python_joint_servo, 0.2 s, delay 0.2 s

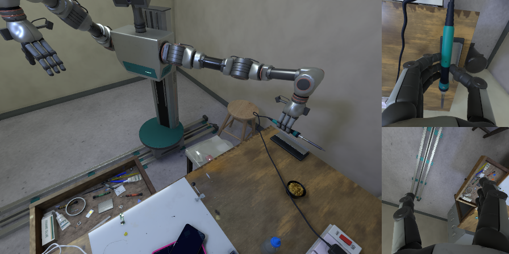R joints 130 -16 -114 28 138 -109 -47, 628 15 1156, 0 0 -100, 0 100 0, 126, tips 0 -75 145, 23 74 147, 0 74 147, -23 74 147. L joints 119 102 -84 38 -121 102 84, 193 930 871, 4 5 -100, -88 47 -1, 13, tips 0 16 144, 23 -14 147, 0 -15 147, -23 -15 147. Torso joints 528. Base. Camera 934 787 1437, -65 -32 -69, -46 89 1
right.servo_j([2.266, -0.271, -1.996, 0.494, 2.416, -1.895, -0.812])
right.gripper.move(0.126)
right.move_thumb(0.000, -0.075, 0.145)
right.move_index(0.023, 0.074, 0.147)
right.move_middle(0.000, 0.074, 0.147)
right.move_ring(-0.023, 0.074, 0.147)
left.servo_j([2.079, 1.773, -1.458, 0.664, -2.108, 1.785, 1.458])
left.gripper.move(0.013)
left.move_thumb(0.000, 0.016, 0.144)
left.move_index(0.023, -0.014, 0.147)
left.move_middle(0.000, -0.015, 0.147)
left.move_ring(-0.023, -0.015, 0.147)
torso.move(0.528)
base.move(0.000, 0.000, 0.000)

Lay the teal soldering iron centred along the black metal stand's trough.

right.servo_j([2.268, -0.268, -1.997, 0.501, 2.419, -1.892, -0.810])
left.servo_j([2.080, 1.801, -1.569, 0.624, -2.032, 1.690, 1.420])
left.gripper.move(0.000)
left.move_thumb(0.000, -0.007, 0.133)
left.move_index(0.023, -0.001, 0.141)
left.move_middle(0.000, -0.001, 0.142)
left.move_ring(-0.023, -0.002, 0.141)
